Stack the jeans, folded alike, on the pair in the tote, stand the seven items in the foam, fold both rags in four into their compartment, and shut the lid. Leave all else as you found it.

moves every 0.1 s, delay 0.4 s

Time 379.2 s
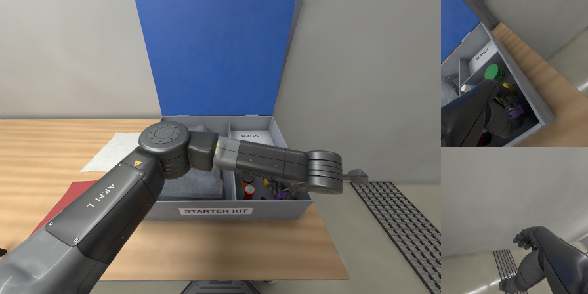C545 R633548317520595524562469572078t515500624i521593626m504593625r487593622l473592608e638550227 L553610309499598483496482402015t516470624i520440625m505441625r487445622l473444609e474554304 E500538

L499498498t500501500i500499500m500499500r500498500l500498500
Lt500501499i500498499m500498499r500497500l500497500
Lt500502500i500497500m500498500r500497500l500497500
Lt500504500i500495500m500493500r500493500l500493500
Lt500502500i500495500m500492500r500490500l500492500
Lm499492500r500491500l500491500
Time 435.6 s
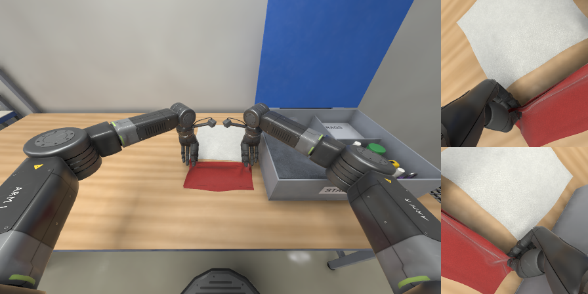C545 R529623352500580440500560580000t515540624i522551626m504549625r487547622l472549610e583570302 L473623352500580440500440420000t517459623i522448626m504454625r487453622l472451609e419558304 E500538

L500499499
Rt508548469m502484491
R500499499499500500500
Rt508548468
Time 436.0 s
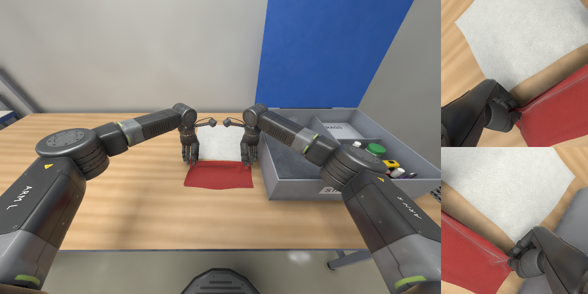C545 R529624354500579439500561579000t515540624i522551626m504549625r487547621l472549610e580571303 L473624355499579439500439421000t517459623i522448626m504454625r487453622l472451609e422559305 E500538

hold
hold
R501497500t507544472i496473485m502486491r500501500l500501500 L500498499499500499500t505461476i496528486m502510494r500498500l500499500
R501496501501500499500t504530486i497483492m501492495r500502500l500502500 L500497500t502474489i497517492m501504497r500496500l500497500
R500495502t501505498i499500498m501505498r500509500l500507500 L500496502t499498499i499499498m500490500r500492499l500491500
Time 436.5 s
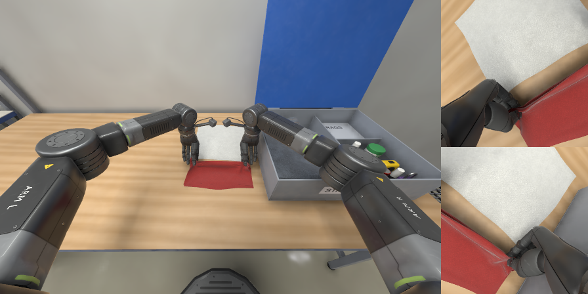C545 R529624354500579438500562579000t515540624i522551626m504549626r487547621l472549610e580571303 L473624355500579439500439421000t517459623i522448626m504454625r487453622l472451609e422559305 E500538

R500495503t500490500i499513500m501513499r500515500l499514500 L500495503t498512502i499487500m500485501r500481501l499482500
Rt500482500i499518499m501519499r499520501l500516500 L500496502t497522501i497480499m501480500r500479500l500484500
Rt500476500i498522498m501521499r501514500l500514500 Lt498525501i497480498m501479500l500485500
R500499499t500487500i500511499m500512500r501510500l500509500 Lt500512500i499490499m501488500l501491500
